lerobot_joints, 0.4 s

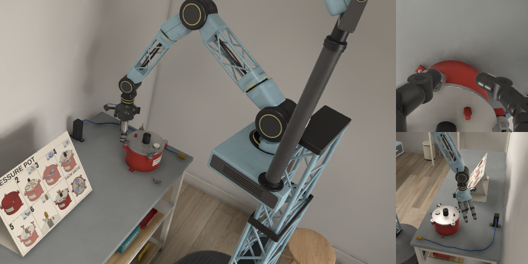R joints -1 58 9 99 -16 24 63, 720 96 149, 0 2 -100, 74 -67 -1, 44, tips 0 -39 178, 30 124 157, 0 28 178, -30 124 157. Torso joints 756. Camera -313 1270 1355, 39 -72 -58, -77 -60 23
{"j1.pos": -0.8, "j2.pos": 57.6, "j3.pos": 9.2, "j4.pos": 99.2, "j5.pos": -16.3, "j6.pos": 24.4, "j7.pos": 62.7, "grip.pos": 29, "thumb_x.pos": 0.0, "thumb_y.pos": -39.0, "thumb_z.pos": 177.7, "index_x.pos": 30.3, "index_y.pos": 124.3, "index_z.pos": 156.8, "middle_x.pos": 0.0, "middle_y.pos": 27.9, "middle_z.pos": 177.8, "ring_x.pos": -30.3, "ring_y.pos": 124.2, "ring_z.pos": 157.3, "t1.pos": 755.8}

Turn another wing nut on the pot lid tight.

{"j1.pos": -0.4, "j2.pos": 57.7, "j3.pos": 8.7, "j4.pos": 99.1, "j5.pos": -17.0, "j6.pos": 24.3, "j7.pos": 62.0, "grip.pos": 17, "thumb_x.pos": 0.0, "thumb_y.pos": -4.1, "thumb_z.pos": 166.6, "index_x.pos": 30.3, "index_y.pos": 124.1, "index_z.pos": 156.8, "middle_x.pos": 0.0, "middle_y.pos": 28.5, "middle_z.pos": 177.8, "ring_x.pos": -30.3, "ring_y.pos": 123.8, "ring_z.pos": 157.5, "t1.pos": 755.7}
